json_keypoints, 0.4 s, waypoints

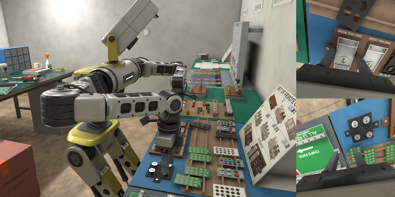R 369 -304 883, 0 0 -100, 1 100 0, 44. L 296 166 828, 0 0 -100, 7 -100 0, 63. Base. Camera 518 -908 1300, -32 90 -30, 94 33 -1
{"right": {"points": [369.1, -303.4, 1003.2, 368.5, -335.7, 883.2, 369.0, -271.3, 883.2]}, "left": {"points": [295.5, 165.8, 947.9, 298.9, 124.2, 827.9, 293.3, 207.3, 827.9]}, "base": [0.0, 0.0, 0.000]}

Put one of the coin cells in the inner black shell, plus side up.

{"right": {"points": [351.1, -262.7, 973.0, 351.6, -286.8, 852.9, 351.0, -237.6, 853.1]}, "left": {"points": [297.2, 172.6, 975.5, 308.4, 132.1, 855.7, 287.0, 212.6, 855.4]}, "base": [0.1, 0.0, -0.001]}
